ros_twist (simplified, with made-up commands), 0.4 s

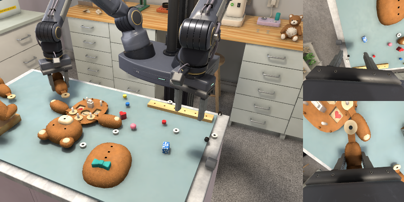R 536 -210 78, 1 0 -100, 88 -47 1, 45. L 558 360 184, 0 0 -100, -11 -99 0, 63. Base. Camera 1127 582 625, -71 -43 -56, -52 85 0

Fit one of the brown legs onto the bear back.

right_twist: {linear: {x: -0.174, y: 0.149, z: -0.014}, angular: {x: 0.00, y: -0.01, z: -0.93}}
right_gripper: {position: 0.036}
left_twist: {linear: {x: -0.001, y: 0.001, z: 0.000}, angular: {x: 0.00, y: 0.00, z: 0.00}}
left_gripper: {position: 0.063}
cmd_vel: {linear: {x: 0.000, y: 0.000}, angular: {z: 0.000}}
